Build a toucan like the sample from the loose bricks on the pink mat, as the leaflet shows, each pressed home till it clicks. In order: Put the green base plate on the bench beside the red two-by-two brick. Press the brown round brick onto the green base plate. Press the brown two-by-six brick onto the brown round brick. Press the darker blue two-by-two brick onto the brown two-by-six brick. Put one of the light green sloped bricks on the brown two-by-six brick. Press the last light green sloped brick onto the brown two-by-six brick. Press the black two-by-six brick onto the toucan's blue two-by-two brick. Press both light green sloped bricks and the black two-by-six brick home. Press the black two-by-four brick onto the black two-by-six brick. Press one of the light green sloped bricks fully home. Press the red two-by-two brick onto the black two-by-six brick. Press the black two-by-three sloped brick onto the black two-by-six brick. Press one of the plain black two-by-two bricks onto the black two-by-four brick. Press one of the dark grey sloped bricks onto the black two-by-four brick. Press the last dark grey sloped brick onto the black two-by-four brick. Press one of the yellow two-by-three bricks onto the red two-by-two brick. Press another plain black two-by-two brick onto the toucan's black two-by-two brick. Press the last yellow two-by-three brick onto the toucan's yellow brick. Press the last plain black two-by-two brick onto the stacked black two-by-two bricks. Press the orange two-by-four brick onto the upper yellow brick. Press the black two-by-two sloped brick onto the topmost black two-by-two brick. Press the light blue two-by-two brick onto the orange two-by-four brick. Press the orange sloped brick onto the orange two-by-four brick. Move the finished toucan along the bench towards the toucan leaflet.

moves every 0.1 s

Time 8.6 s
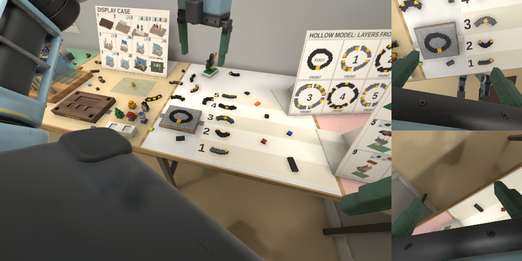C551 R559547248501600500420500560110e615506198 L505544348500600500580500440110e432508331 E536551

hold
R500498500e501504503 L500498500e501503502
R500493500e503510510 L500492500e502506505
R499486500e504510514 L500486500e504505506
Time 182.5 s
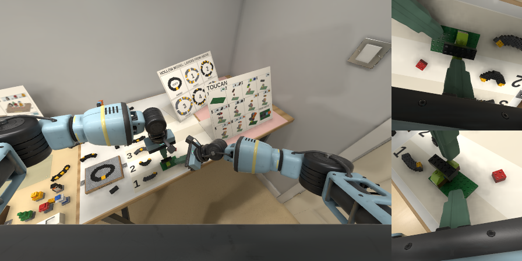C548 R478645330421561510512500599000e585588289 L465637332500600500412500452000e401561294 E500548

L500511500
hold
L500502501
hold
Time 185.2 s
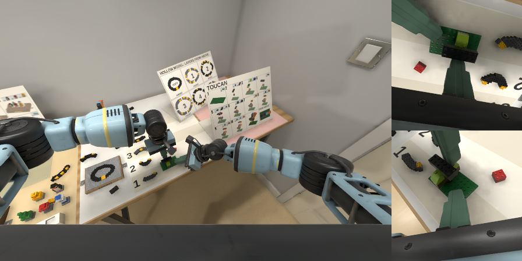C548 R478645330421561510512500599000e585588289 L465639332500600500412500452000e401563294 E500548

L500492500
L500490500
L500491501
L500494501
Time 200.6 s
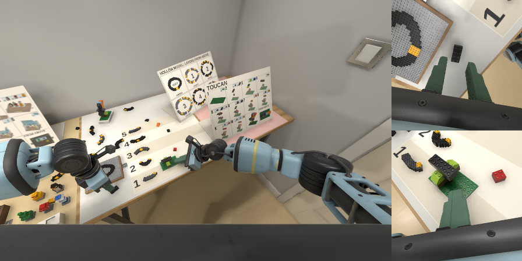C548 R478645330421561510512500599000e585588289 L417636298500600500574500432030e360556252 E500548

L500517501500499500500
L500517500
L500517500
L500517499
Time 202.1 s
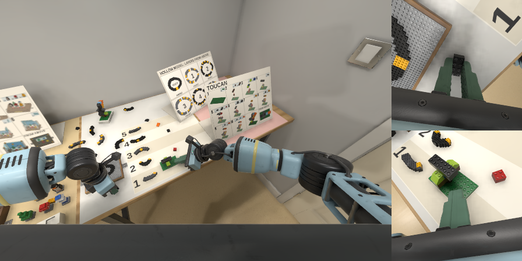C548 R478645330421561510512500599000e585588289 L417647298500600499574499433014e362560254 E500548

L500501500
hold
L500493500
L500478501
L501463502500495500500
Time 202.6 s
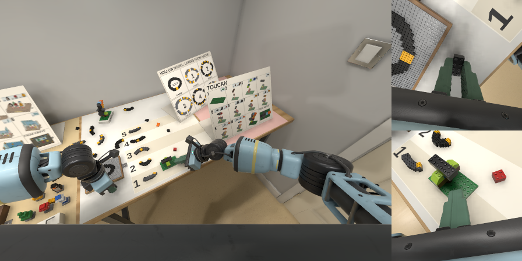C548 R478645330421561510512500599000e585588289 L417640298500600500575500434014e361559253 E500548

L502454502500486500500
L511454507500479500500e500486505
L525463515500475501500e510491525
L537475522499474501500
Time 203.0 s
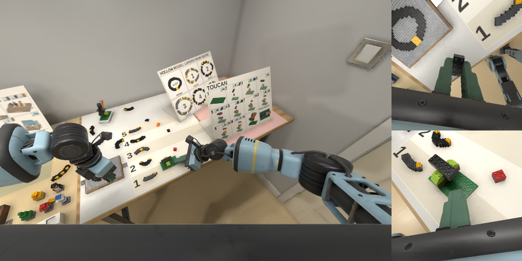C548 R478645330421561510512500599000e585588289 L425622303500600500592500461014e362554256 E500548

L543486527500474500500
L546494527500475500500
L547497528500474500500
L547500528500474500500e537506541
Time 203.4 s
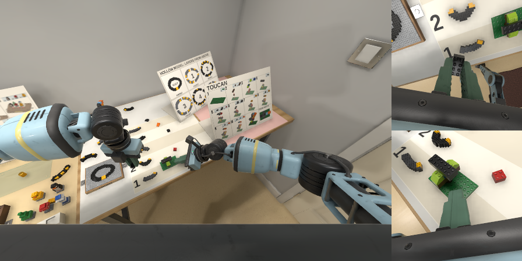C548 R478645330421561510512500599000e585588289 L445619314500600499600500499014e375556276 E500548

L546502528501474500500e539505537
L545506528501474500500e540507532
L544511527501474499500
L536517521501478499500
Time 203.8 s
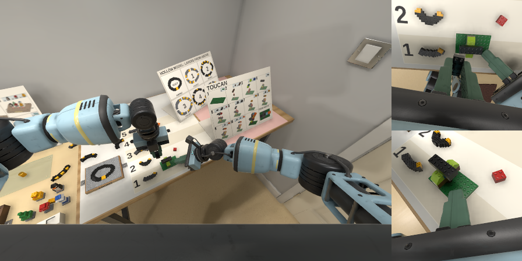C548 R478645330421561510512500599000e585588289 L464623325500600499593500536014e393560290 E500548

L522520513501483500500
L509517506501489500500
L502509502
hold
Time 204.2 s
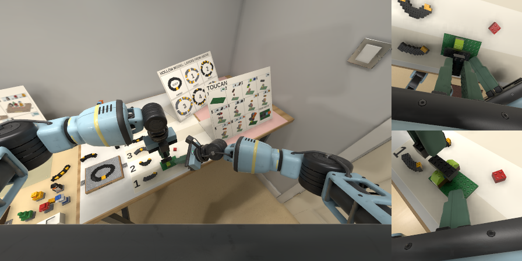C548 R478645330421561510512500599000e585588289 L468628328500600500588500548014e400564293 E500548

hold
hold
L500505500
L500510500
L499513501
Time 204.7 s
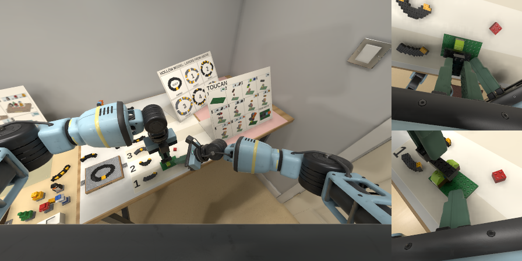C548 R478645330421561510512500599000e585588289 L468630328500600500588500548014e400565293 E500548

L499513501
L500513501
L500511501
L500507500
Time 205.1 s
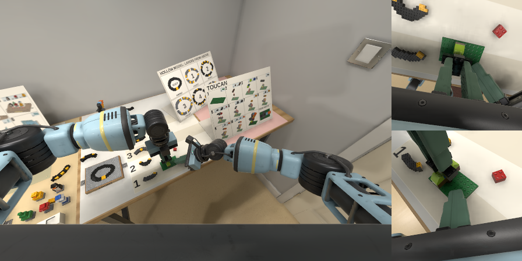C548 R478645330421561510512500599000e585588289 L468635328500600500588500548014e400568292 E500548

hold
hold
L499501501
L499502502499500500500
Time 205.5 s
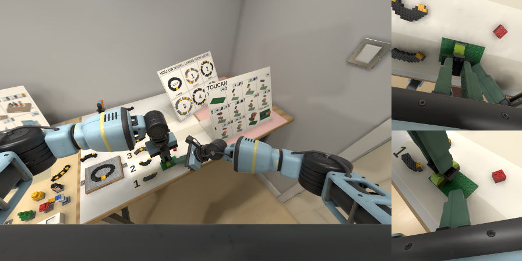C548 R478645330421561510512500599000e585588289 L468636328500600500588500548014e400568292 E500548

L498502502
hold
L498501501
L498501500
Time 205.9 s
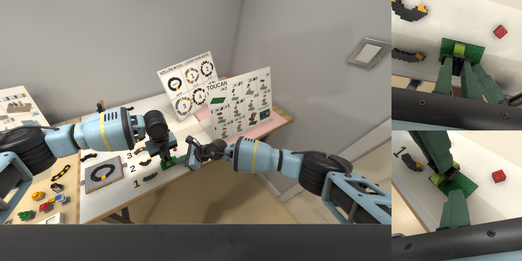C548 R478645330421561510512500599000e585588289 L468636328501600500588500548014e400568292 E500548

L498501499
L499501499
L500501499
L501501500
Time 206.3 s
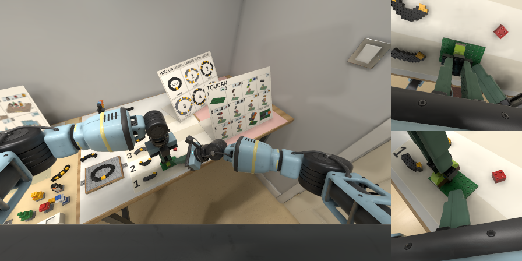C548 R478645330421561510512500599000e585588289 L468636328500600500588500548014e400568292 E500548

hold
L501502502
L500501502
hold
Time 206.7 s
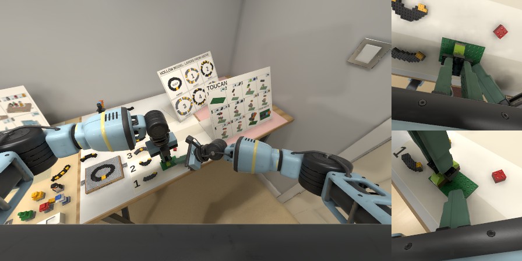C548 R478645330421561510512500599000e585588289 L468636328500600500588500548014e400568293 E500548

L498501501
L498501500
hold
L500501499
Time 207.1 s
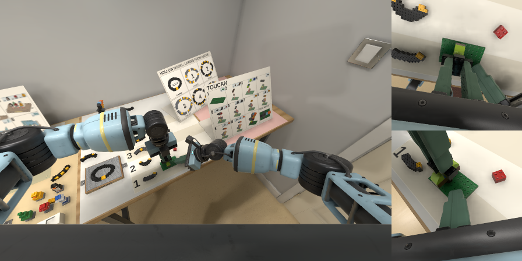C548 R478645330421561510512500599000e585588289 L468636328500600500588500548014e400568292 E500548

hold
L501501500
hold
L500502501
L500501501
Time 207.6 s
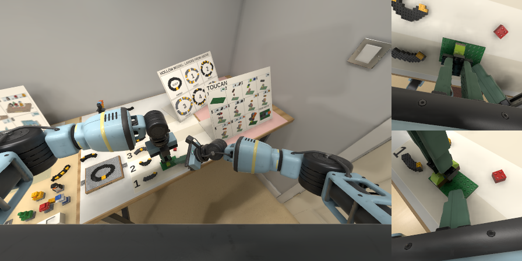C548 R478645330421561510512500599000e585588289 L468636328500600500588500548014e400568292 E500548

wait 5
L500502500
L500504500
L500505500
L500506500
hold
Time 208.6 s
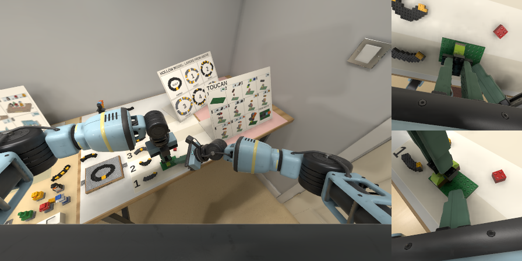C548 R478645330421561510512499599000e585588289 L468636328500600500588500548014e400568293 E500548

hold
hold
L499508500
L499509499
L498509499
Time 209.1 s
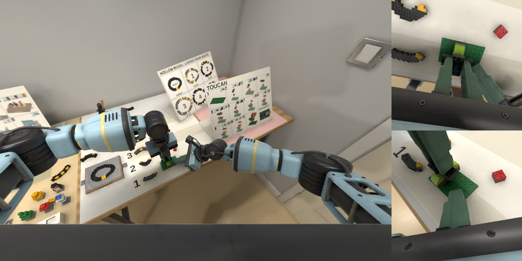C548 R478645330421561510512499599000e585588289 L468636328501600500588500548014e400568293 E500548

L498510499500500501500
L498511499
hold
hold
L499505500
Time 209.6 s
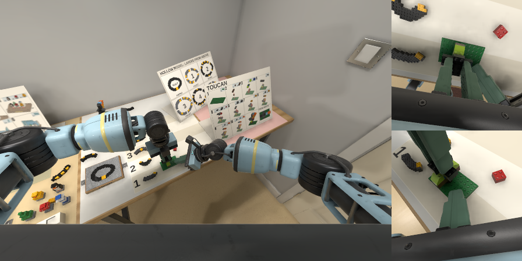C548 R478645330421561510512499599000e585588290 L468636328500600500588499548014e400568293 E500548

L499501500499500500510
L500500500
hold
L500499501
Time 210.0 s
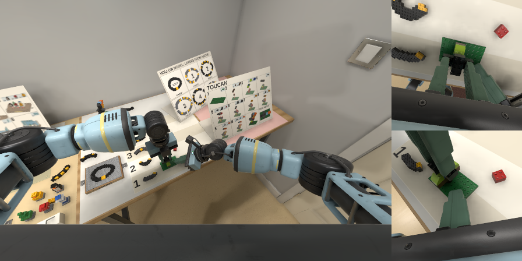C548 R478645330421561510512500599000e585588289 L468636328500600500588500548024e400568292 E500548

L500499501
L500494501
L499489501
L496484506
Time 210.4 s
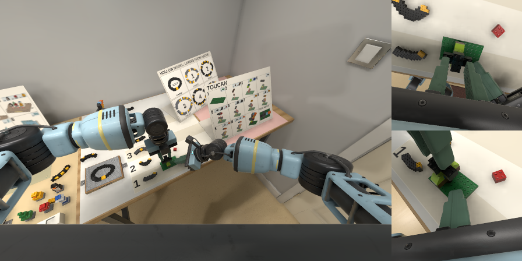C548 R478645330421561510512500599000e585588289 L468633328500600500588500548024e400567292 E500548

L494482512500500500476
L492485517
L491492516
L494497510
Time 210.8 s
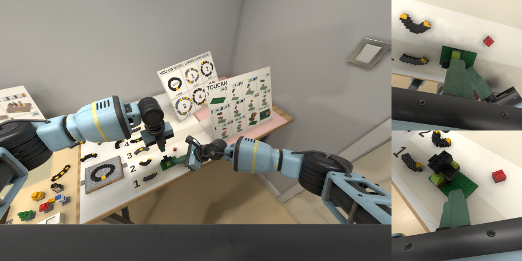C548 R478645330421561510512500599000e585588289 L464627334500600500588500548000e399564293 E500548

hold
hold
hold
R502507499 L499510501
L499518502
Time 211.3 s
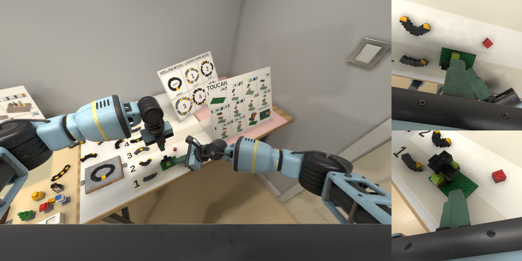C548 R478645330421561510512500599000e585588289 L464628335500600500588500548000e399564293 E500548

R502508499 L499519502e503505500
L500515501
R502509499 L500513501
L499515500
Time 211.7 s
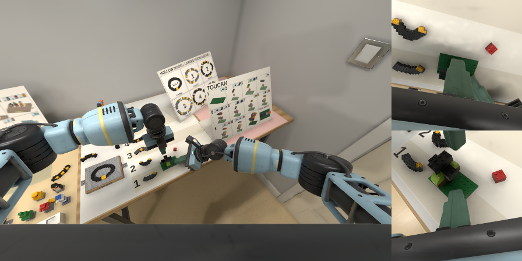C548 R478645330421560510512500599000e585589289 L464635335500600500588500548000e400567293 E500548

R502510499 L500513501
R502511499 L500512500
L501508500
R502512499 L501505499
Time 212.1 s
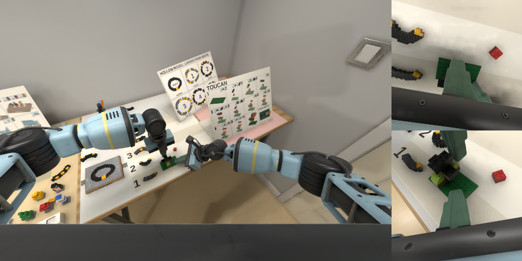C548 R478645330421560510512500599000e585589289 L464640335500600500588500548000e401569293 E500548

L501503499
R502513499 L500503499
L500503499
hold
hold
L500504499
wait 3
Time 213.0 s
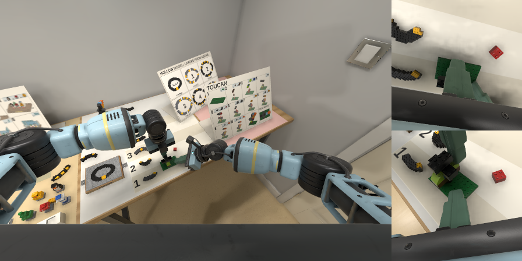C548 R478645330420560510512500599000e585589289 L464640335500600500588500548000e401570293 E500548

L501504499
hold
hold
L501505498
hold
L501506497
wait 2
L500505498
L500503499
L500502499
R502512499 L499500500
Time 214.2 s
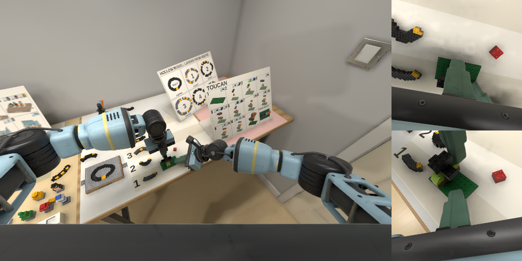C548 R478645330420560510512500599000e585589289 L464640335500600501588499548000e401570292 E500548

R502509499 L499496502
R502507499 L499490503
R502506499 L499482503
R502505499 L499479501
